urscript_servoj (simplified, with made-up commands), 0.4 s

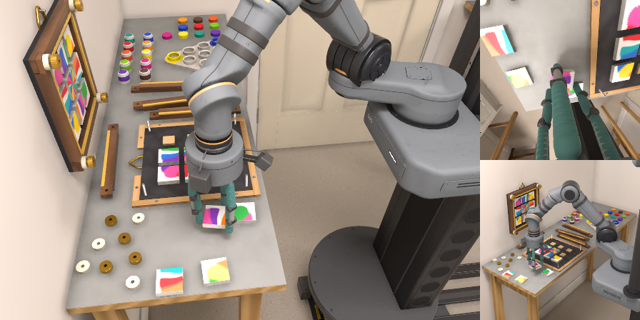R joints 19 -51 34 103 -13 49 -13, 526 150 52, 1 0 -100, 54 -84 1, 59. Torso joints 701. Camera 544 667 700, -9 -72 -69, -99 12 0
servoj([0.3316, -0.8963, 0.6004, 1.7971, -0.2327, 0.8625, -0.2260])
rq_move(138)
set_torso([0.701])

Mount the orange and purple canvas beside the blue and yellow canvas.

servoj([0.5105, -0.8233, 0.4963, 1.9994, -0.1947, 0.7512, 0.2868])
rq_move(157)
